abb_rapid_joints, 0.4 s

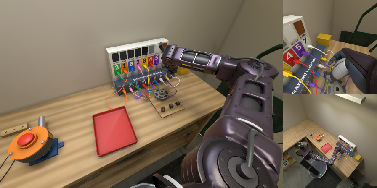R joints 94 82 -98 100 51 -78 141, 490 -480 168, 58 4 -81, -21 -96 -20, 13, tips 13 21 104, 13 58 105, 6 37 62, -9 34 55, -18 33 50. Torso joints 675. Base. Head -37 46. Camera 115 -26 550, 56 -43 -71, -60 -80 1
MoveAbsJ [93.7,81.9,-97.8,100.1,51.3,-77.6,141.1], vmax, fine, tool0;
g_MoveTo 13.5;
Set_thumb [12.6,21.3,104.2];
Set_index [12.7,57.7,105.0];
Set_middle [5.7,37.1,61.7];
Set_ring [-8.5,33.7,55.2];
Set_little [-18.1,32.7,50.5];
Set_torso [674.5];
Set_base [0.0,0.0,0.0];
Set_head [-36.9,46.0];

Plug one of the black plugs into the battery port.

MoveAbsJ [93.8,81.7,-97.8,100.7,51.1,-78.2,141.5], vmax, fine, tool0;
g_MoveTo 13.8;
Set_thumb [12.9,21.4,104.5];
Set_index [12.6,58.0,105.1];
Set_middle [5.6,37.2,61.4];
Set_ring [-8.5,33.7,55.3];
Set_little [-17.8,32.7,50.5];
Set_base [-10.5,48.9,0.0];
